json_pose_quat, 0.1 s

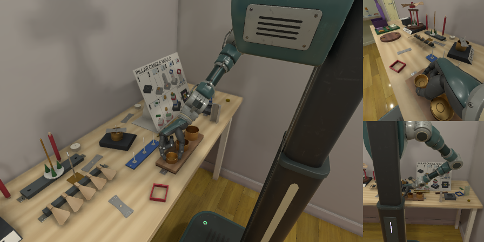R 265 16 30, -38 52 -76, 81 59 0, 24, tips 15 19 124, 15 70 125, 6 45 63, -10 42 56, -22 42 51. Base. Camera 0 478 530, 38 -75 -55, -87 -48 5
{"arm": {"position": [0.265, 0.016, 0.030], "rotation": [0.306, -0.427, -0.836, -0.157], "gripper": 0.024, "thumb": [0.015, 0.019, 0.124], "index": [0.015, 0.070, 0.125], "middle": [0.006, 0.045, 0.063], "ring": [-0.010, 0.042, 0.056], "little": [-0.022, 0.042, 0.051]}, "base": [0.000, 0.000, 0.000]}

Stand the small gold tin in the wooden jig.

{"arm": {"position": [0.264, 0.015, 0.029], "rotation": [0.306, -0.427, -0.836, -0.156], "gripper": 0.008, "thumb": [0.015, 0.032, 0.122], "index": [0.017, 0.058, 0.123], "middle": [0.006, 0.044, 0.063], "ring": [-0.011, 0.042, 0.056], "little": [-0.021, 0.042, 0.051]}}
